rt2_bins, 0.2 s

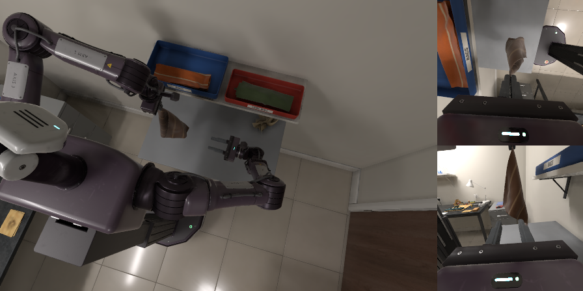R 357 -236 991, 2 100 -3, 100 -2 0, 36. L 385 -16 1198, 9 6 -99, -100 -1 -9, 2. Base. Camera 62 -351 2041, 27 8 -96, 28 -96 0

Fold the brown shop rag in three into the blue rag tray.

0 128 128 128 128 128 128 172 128 128 128 128 128 128 248 128 128 128
